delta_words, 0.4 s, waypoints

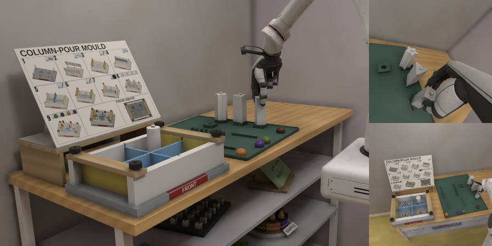R 290 306 1626, 0 100 0, -5 0 100, 31, tips 21 38 177, 34 90 179, 9 92 178, -14 57 92, -30 56 83. Base. Camera 426, -1 23 97, 100 4 0

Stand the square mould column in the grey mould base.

R left 1 up 6 close 16t502524493i498488496m499491497r500500493l501501495 B500500500
